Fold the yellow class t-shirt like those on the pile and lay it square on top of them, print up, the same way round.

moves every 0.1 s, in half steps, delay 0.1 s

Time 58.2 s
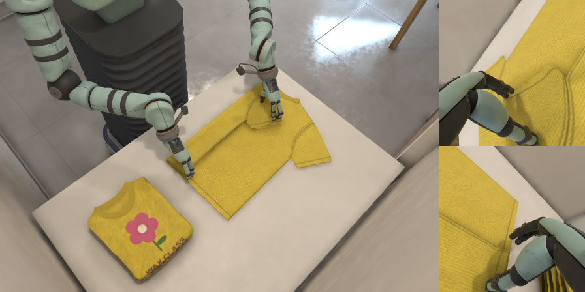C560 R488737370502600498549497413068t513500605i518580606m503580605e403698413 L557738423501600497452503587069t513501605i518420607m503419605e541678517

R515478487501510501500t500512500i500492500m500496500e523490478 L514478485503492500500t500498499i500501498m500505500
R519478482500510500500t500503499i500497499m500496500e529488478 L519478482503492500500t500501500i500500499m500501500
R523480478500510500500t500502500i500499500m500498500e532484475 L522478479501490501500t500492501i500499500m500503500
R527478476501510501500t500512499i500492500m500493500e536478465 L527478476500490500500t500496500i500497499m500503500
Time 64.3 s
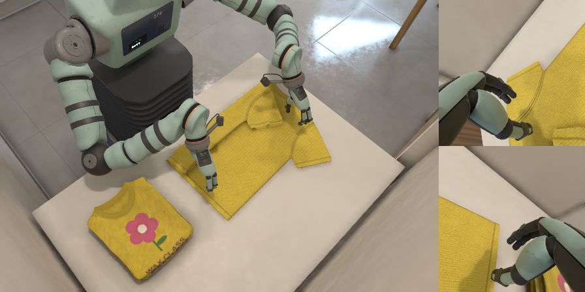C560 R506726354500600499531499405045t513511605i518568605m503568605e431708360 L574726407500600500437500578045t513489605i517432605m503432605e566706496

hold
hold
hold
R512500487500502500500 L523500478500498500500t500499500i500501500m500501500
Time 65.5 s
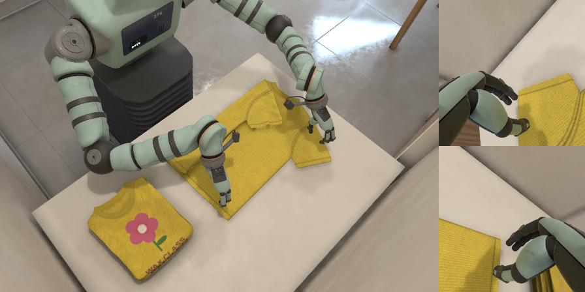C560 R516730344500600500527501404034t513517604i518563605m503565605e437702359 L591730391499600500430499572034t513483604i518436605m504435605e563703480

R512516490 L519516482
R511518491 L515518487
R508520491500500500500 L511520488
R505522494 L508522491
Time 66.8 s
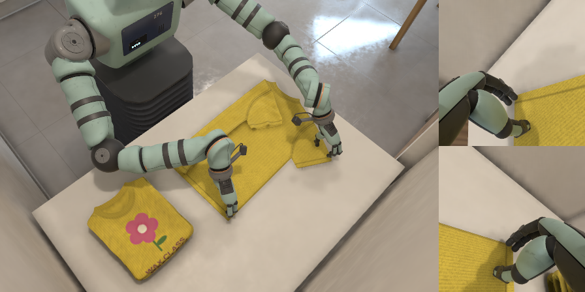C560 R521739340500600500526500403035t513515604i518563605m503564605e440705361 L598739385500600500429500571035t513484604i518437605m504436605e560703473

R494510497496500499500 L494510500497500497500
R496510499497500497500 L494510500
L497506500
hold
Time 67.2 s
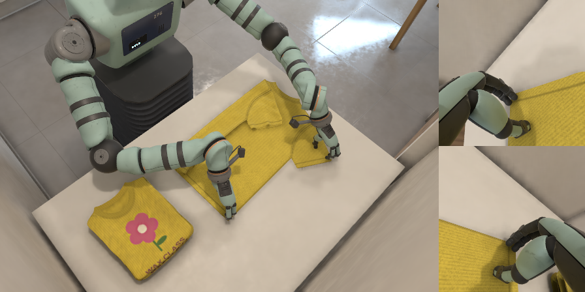C560 R520742339501600498526498403035t513515604i518563605m503564605e438706361 L597742384502600499430502571036t512485604i518437605m504436605e560705474

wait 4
L496496502
hold
L497496503
hold
hold
hold
R496500502 L499498501
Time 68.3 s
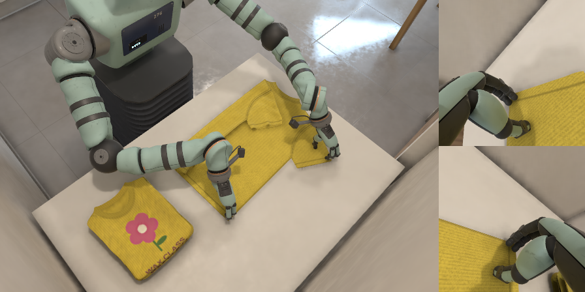C560 R520742339501600498526498403035t513515604i518563605m503564605e438706361 L597742384502600499430502571036t512485604i518437605m504436605e560705474

L499500501
R499498501 L496500502
R499498501
R499500501 L499500501
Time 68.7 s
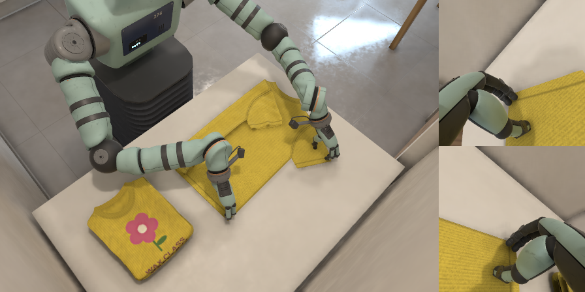C560 R520742339501600498526498403035t513515604i518563605m503564605e438706361 L597743384502600499430502571036t512485604i518437605m504436605e559705474

R499500501 L499500501
R499500501 L499502501
R499502501t500499500 L499502501
hold
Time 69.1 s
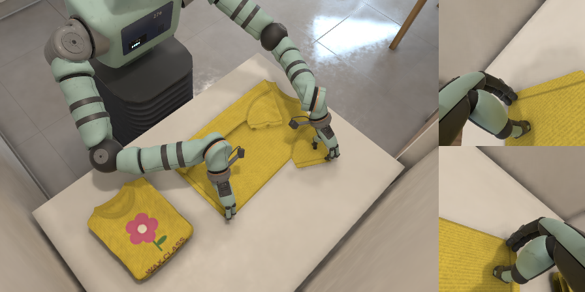C560 R520743339501600498526497403035t513516604i518563605m503564605e438707362 L597743384502600498430502571036t512485604i518437605m504436605e559705473

Rt500501500i500498500m500498500 L499502501t501498500i500502500m500502500
R499502501t500505500i500496500 L497504503t501495500i500503500m500501500
R499502504t501512498i500492498m500496499 L496502504t501486498i500509499m500504500
R497502506t502522494i499486496m500493498 L496502504t503475493i500515496m500508498
R497502506t503528490i499482494m500490497 L496502504t503471490i499519494m500511497
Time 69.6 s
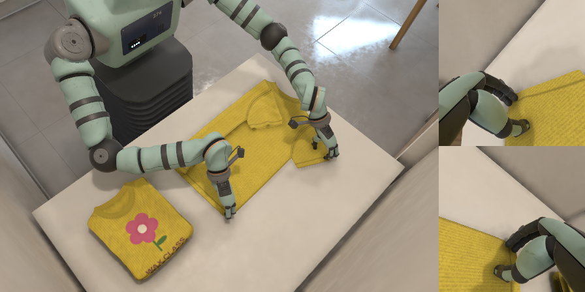C560 R520743339501600498526498403029t513519604i518559605m503562605e438707362 L597743385502600499430502571030t512481604i518440605m504437605e559706474

R496502504t502521492i499486496 L496502504i499515495m500510497
R497500506t501512496m500494499 L495500506t501489496m500506499
R496498507t501508497i500492498m500496500 Lt501492497i500509498
Rt501508498 L496500507t501492498m500502501
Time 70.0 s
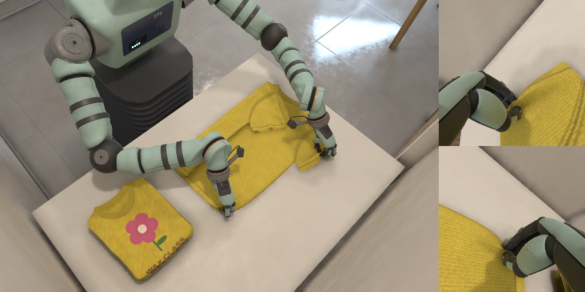C560 R520744340501600498526497403001t514537599i517549602m503552602e438707362 L596743385502600498429502571001t514463599i517450602m504449602e559707475

R497500506t500506498i500492498m500497500 L496502507t501493498i500509498
R497502506t500507498i500491498m500497500 L496504504t501492497i500510497m500503500
R497504506 L496504504t501492497i500510497
R497504506t501510496i500489496m500496499 L495504506t501489496i500512496m500504499
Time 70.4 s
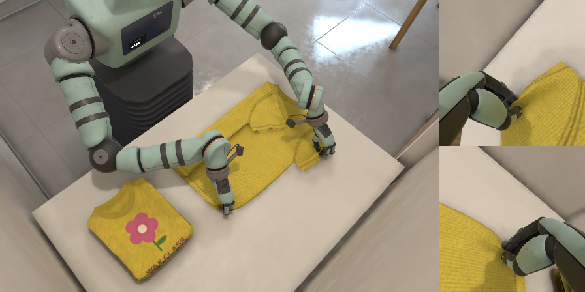C560 R520743341502600497526497403000t514537601i517549604m503550603e438708362 L595743386502600498430503571000t514463601i517450604m504450603e560707476

R499504507t502517492i499485494m500493498 L495506506t502483492i500516494m500506498
R497504509t502518491i499484493 L495506506t502482491i499517493m500506498
Ri499483493 L496506507i499518493m500507498
R497504506t503519490m501493498 L497506506t502481490i499518492
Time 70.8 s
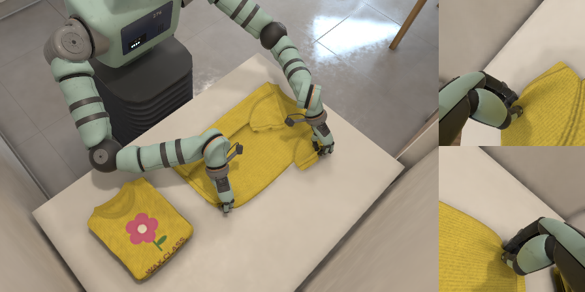C560 R519743342502600497526497403000t514537601i516549604m503548603e438708362 L594743387502600498429503571000t515463601i518451604m503452603e560708477

Ri502482493 L499504504
R499504501t503520489i503482492 Lt504480489i503519492m501506497
Rt503521489i502482492m500493497
Ri501481492m500493497
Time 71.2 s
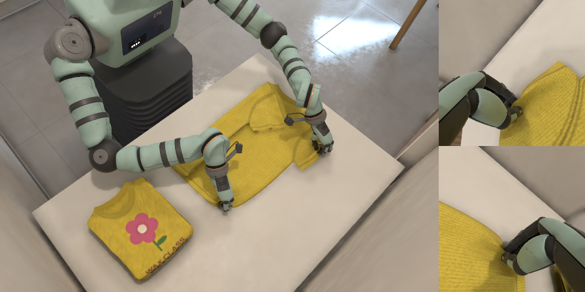C560 R519743343502600497526497403000t513537602i515548604m504547604e437708362 L594743387502600498429503571000t514463601i516451604m503454603e560708477

R499502501 L499504501i503519492
Rt502522489i499481491m501493497
Lt503479489
L499504501m500506497
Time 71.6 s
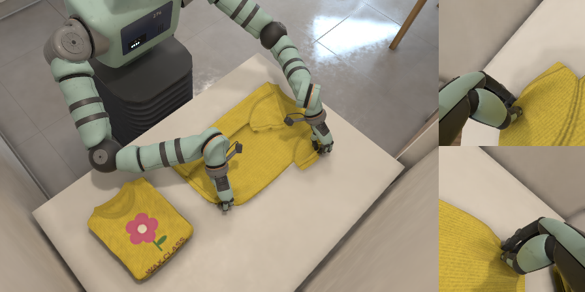C560 R519743343502600497526497403000t515537602i519547605m503545603e437708362 L594743387502600498429503571000t514463601i516451605m503454603e560708477

Rt502522488i498481491m500494497 Lt502479489i500519491
Li500520491
Lm501505498
Rm501493497
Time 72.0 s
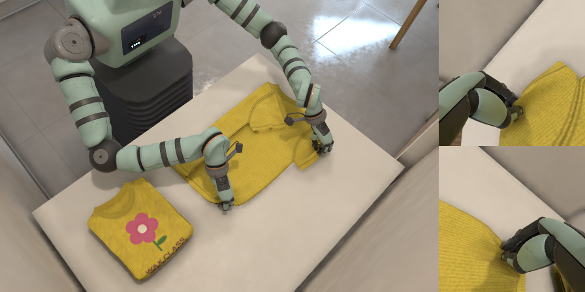C560 R519743343502600497526497403000t514538602i519547605m503545603e438708362 L594743387502600498429503571000t515463602i517451605m503456602e560708477

hold
Lt502478489
R499502501499500501500 L496494504500500500500
R497496503497498500500 L492474509499500499500t502478488m500505498
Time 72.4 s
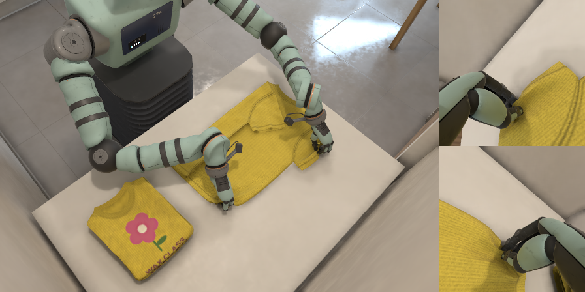C560 R519743343502600498526497403000t514539602i520546605m503545603e437708362 L594743387502600498429503571000t515463602i516451605m504456603e560708477

R496490504497498500500 L488456513i500521491
R493486504496498499500i497481491 L482448516499500499500t502478488
R492482506496498499500 L478448521m500506497
R490484507496498499500 L475452523499500499500i497521490
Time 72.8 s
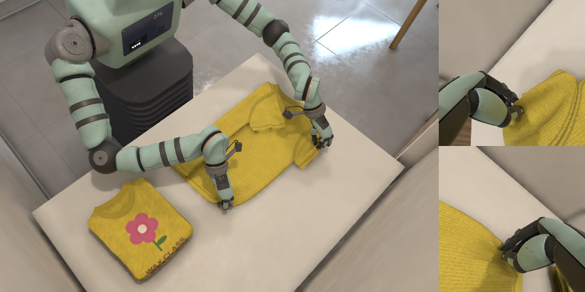C560 R519742343502600495527495404000t514539602i519546605m503545603e437708362 L592736390503600497430504571000t516463602i519451606m504457603e562707480

R492486506496498499500t503521488i499481490 L474456525497500497500t500477487
R492486506496498499500 L473460526i496522490
R490486507497498500500 L471464528499502499500m501503499
R490488507497496500500 L468466528t500476487
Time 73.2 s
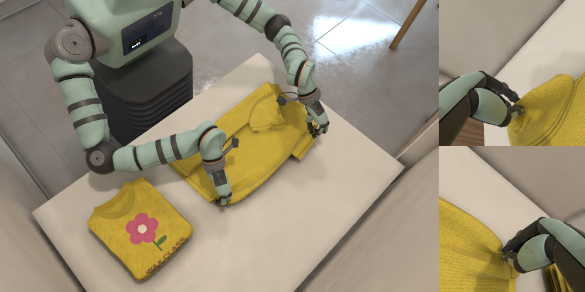C560 R517739344503600492529491405000t513539602i517546605m503544604e435708361 L587726395505600495430507571000t517463602i519451606m503459602e564706485

R490488507496496499500 L467468532499500499500
R489490509496498499500 L466474534
R489492509496498499500 L466480534499500499500i497523489m500504498
R489492509 L463484534t501475486
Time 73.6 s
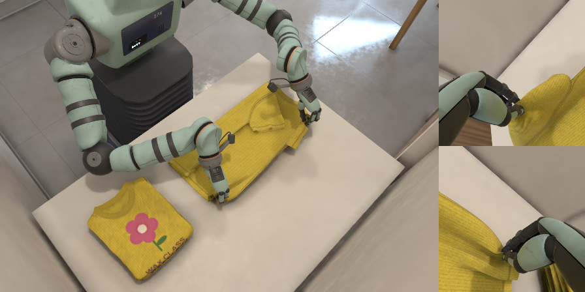C560 R515737346503599489531489406000t513539602i517546605m503544604e433709361 L580720402506600494430509571000t516463603i519451606m504459602e565706490

R489494509496498499500 L463490534499502499500
R489496509496498499500 L463494534t501475486
R489496509496496499500 L464500535
R489496509 L463504534499500499500
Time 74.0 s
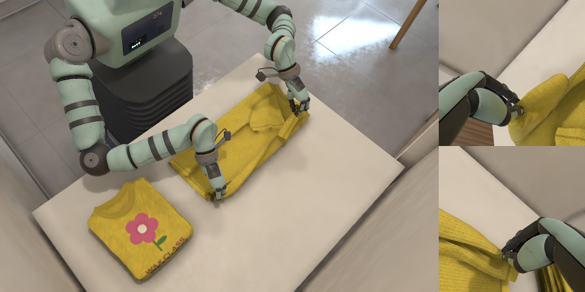C560 R513736347505599486532485406000t513539602i517546605m503544604e431709360 L572718409508599492431511571000t516463603i518451606m504459602e566707497

R489500509496498499500 L466510534
R490502507496498499500 L467514532499502499500
R490502507496498499500 L469520531
R490502507496498499500 L470524529499500499500
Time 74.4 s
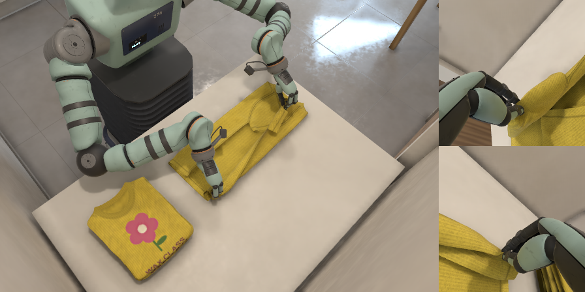C560 R512736349506598483534482408000t513539602i517546605m503544604e429710360 L565720416509599490431513572000t516463603i518451606m504459602e565709503

R492502506 L473528526
R492504506499496499500 L473530524499500499500
R492506506496496499500 L475534521499502499500
R492508506496498499500 L478538521
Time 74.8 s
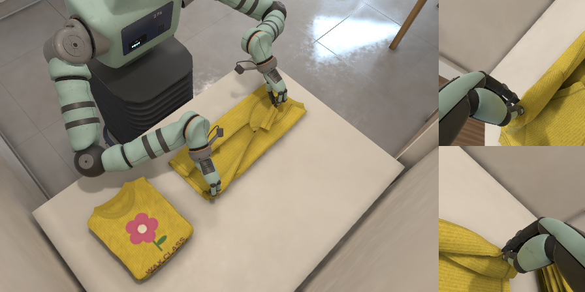C560 R510738350507598481536480409000t513539602i517546605m503544604e427711360 L559727422510599489432515571000t516463603i518451606m504459602e563713509

R495508506496498499500 L481540518499500499500
R496508504496498499500 L484540515
R494506503 L488530510500502497500
R496502502499498499500 L496512504
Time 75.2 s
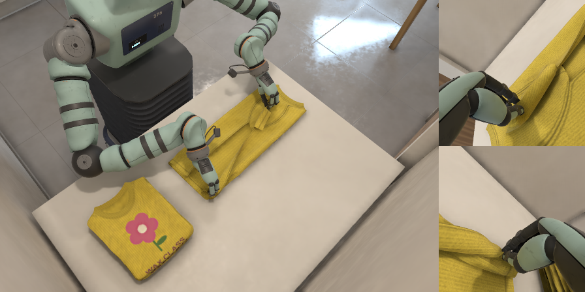C560 R509740351508597478537477410000t513539602i517546605m503544604e425713361 L555736425511599488432516572000t516463603i518451606m504459602e559718515

L499502501500500500500
hold
hold
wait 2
L500496500
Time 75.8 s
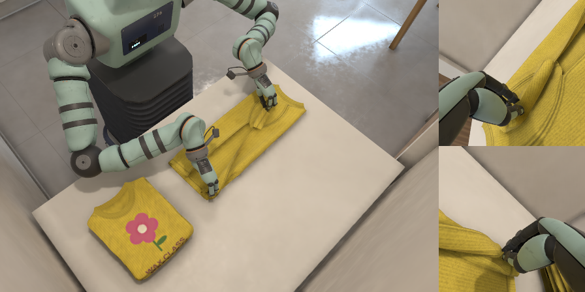C560 R509741351509597478538476411000t513539602i518546605m503544604e424713360 L555738426512599488433517572000t516463603i518451606m504459602e558719516

hold
hold
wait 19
R501484499e505488494 Lt500477488i498522490
R504472496500498500500 Lt499487494i498514494m500499500
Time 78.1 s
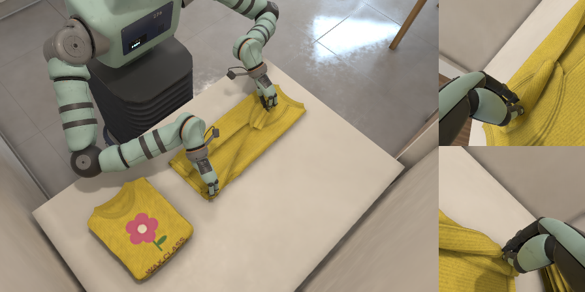C560 R509741351509597478538476411000t513539602i518546605m503544604e424713360 L555738426512599488433517572000t516463603i518451606m504459602e558719516

R504470496 L497498503499500499500t497502500i499503498m500493502
R501472496500498500500 Lt497507501i500501499m500492503
R500476497 L494496503t497512502i501497499m500488503
R500482500499498499500 L494496503t497510502i501498500m500492502
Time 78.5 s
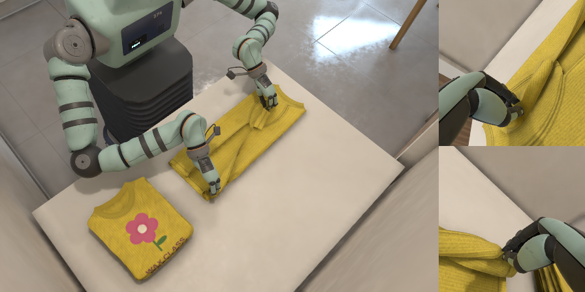C560 R510735350509597478539476411000t513539602i518546605m503544604e425710359 L555738426512598487433518572000t515465603i517451605m503454604e558719517

R500488500499496499500 L496498504t499508501i501494500m500494501
R497490500 L496498504t500503500i500497500m500498500
R492494506497496497500 L493496504502498504500
R488498510494496497500 L492496506504496507500
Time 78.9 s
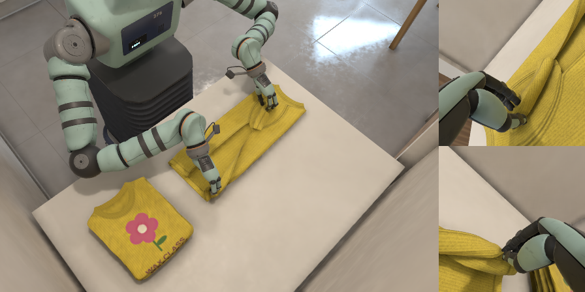C560 R510733349510597478541475412000t513539602i518546605m503544604e425709358 L554738427512598487433518572016t512475605i518447605m503446606e558719517

R485500513493496496500 L488496508506494505500
R485502516493496496500 L486494509506494505500
R488502513493496496500 L488494508506494505500
R489504509 L489494506506494505500
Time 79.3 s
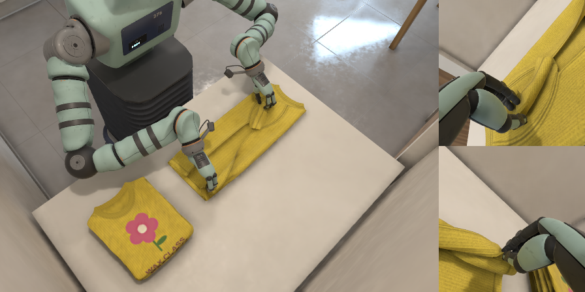C560 R508733352513595473543470415000t513539602i518546605m503544604e422710358 L552738428508599492429512570016t513475605i518447605m503446605e558720515

R489506509496498499500 L492492506506494505500
R489506509494498497500 L492488506506496505500
R492508509497498497500 L492484506504498504500
R493510507497498497500 L493478504504498504500
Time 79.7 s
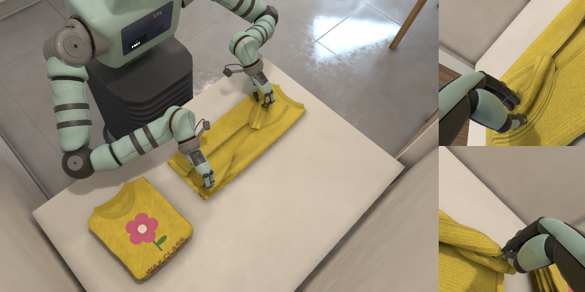C560 R506735354516594470544466417000t513539602i518546605m503544604e419711359 L550737430504600496426506567016t513475605i518447605m503446605e558720512

R495510506496496499500 L494476503504496504500
R495510506496496499500e493496496 L496476502504496504500
R494506503 L496482502
hold
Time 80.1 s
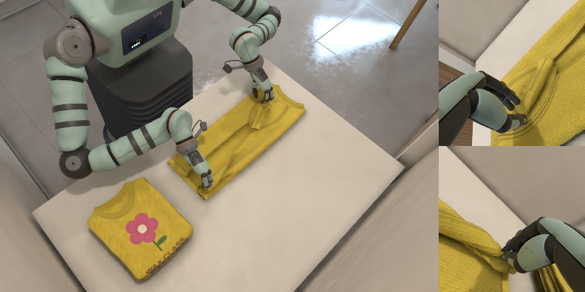C560 R505738355517593468545463419000t513539602i518545605m503544604e417712359 L549733430501600499425501566016t513475605i518447605m503446605e560718509

R499496501 L499496501
hold
hold
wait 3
Rt503521489i499482491 L508496494502498504500t500499500m500501500
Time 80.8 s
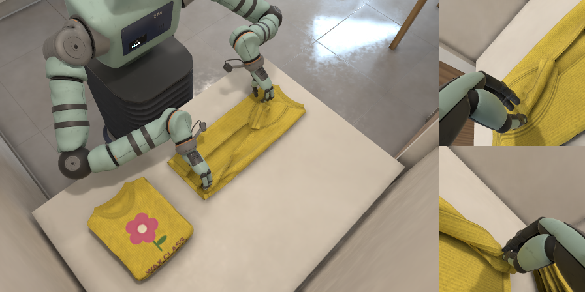C560 R505738355518593467545463419000t513539602i518545605m503544604e417712359 L549732430501600500424501566016t513475605i518447605m503446605e560717508

R499496501503500500500t502513494i499487494m500496498 L521494487503498506500
R499496501504500501500t500498500i500499498m500503500 L523494484504498504500
R497496503504500501500t500491502i500503500m500505501 L522494482504498504500t500499500
R496496504504500501500t500484503i500508500m501510502 L521494484504496504500i500501500
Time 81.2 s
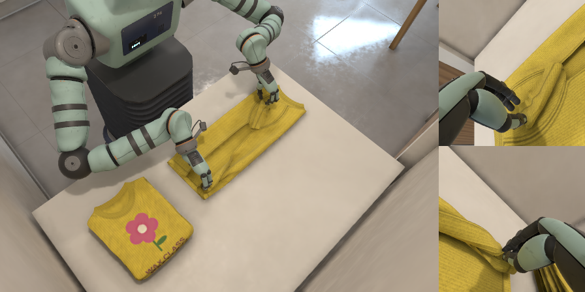C560 R505738355517594469545465418000t513539602i518547605m503546604e417712359 L553732427497600502424496564015t513474605i518447605m503447605e561716507

R496496504503500503500t500487503i500505501m501506502 L519494485504496504500i500499500
R496494504503500503500t500489502i500507501m500507501 L519498488503498506500i500501500
R496494504504500501500t500495500i500504500m500503500 L519500485502498504500i500499500
R492496506507498504500t500498500 L519500485501498501500i500501500m500501500
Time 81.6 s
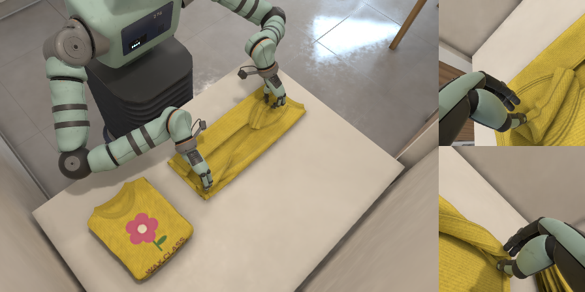C560 R504738356516595472546468417018t513524605i517554606m504554606e417712359 L558732424493600505422491563014t513474605i518447605m503447605e562714503

R489496506512496508500 L519502485503498503500i500499500
R485496508514494508500 L518502487503498503500i500501500
R483494509513494507500 L517502488503498503500t500499500i500501500
R485494510512494508500 L511504491503498503500
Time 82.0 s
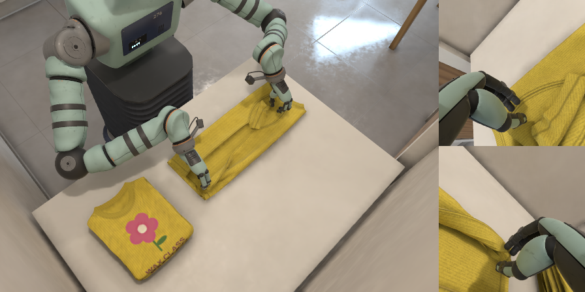C560 R501738357512597481550478416020t513523605i517556605m504555605e415710358 L562733421490599508422488561014t513474605i518447605m503448605e562714500

R488494508512494508500 L505506494500498503500i500501500
R492492506512494505500 L501506499
R495490506509496505500 L500506503500498500500
R496486504509496505500 L500506503
